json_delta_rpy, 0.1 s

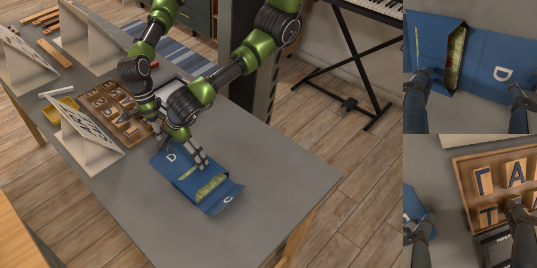R 422 -123 44, -10 -22 -97, -38 -89 24, 126, tips 0 -75 145, 12 74 147, -12 73 147. L 463 54 33, 4 24 -97, -13 -96 -24, 126, tips 0 76 145, 12 -74 147, -12 -74 147. Base. Camera 970 445 845, -56 -37 -74, -51 86 -3

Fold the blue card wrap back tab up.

{"right": {"position": {"x": -0.1, "y": -2.0, "z": -0.4}}}
